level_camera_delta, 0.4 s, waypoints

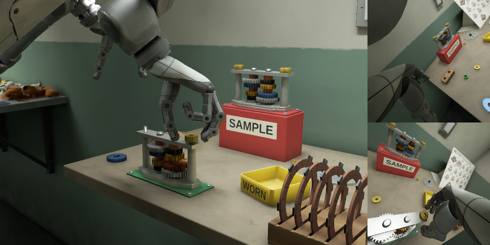R 8 189 728, 0 100 0, 99 1 10, 39, tips 14 24 134, 26 80 135, 7 78 135, -11 44 72. L -165 114 1059, 0 100 0, -92 0 -39, 104, tips 9 10 133, 25 -112 135, 6 -113 135, -11 -113 131. Camera 303, 0 23 97, 100 1 0

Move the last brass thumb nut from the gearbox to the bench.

R505499509500500500499t500500500i500499501m500500500r500500500 L499499499500500500500
